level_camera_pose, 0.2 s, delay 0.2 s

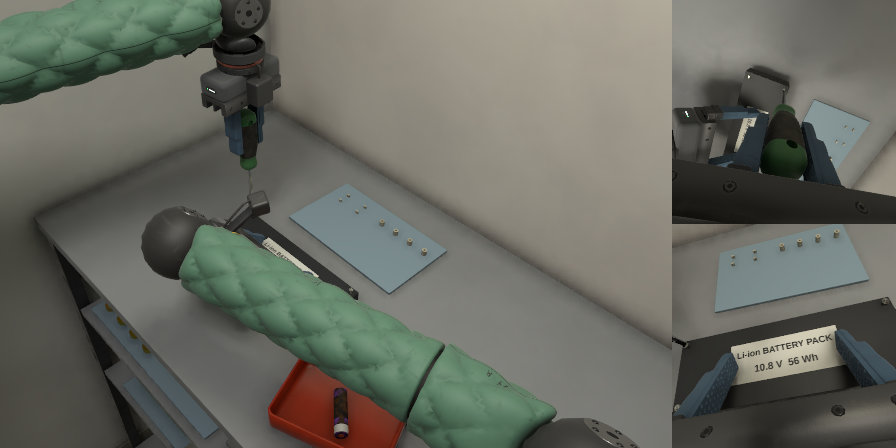R -62 642 633, 53 65 54, 71 0 -70, 100. L -116 503 743, 0 100 0, 61 0 79, 32. Base. Camera 698, 2 67 74, 100 -4 0
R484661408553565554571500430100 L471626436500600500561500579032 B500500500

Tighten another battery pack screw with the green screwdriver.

R485662408553566553571500430100 L471627435500600500523500597000
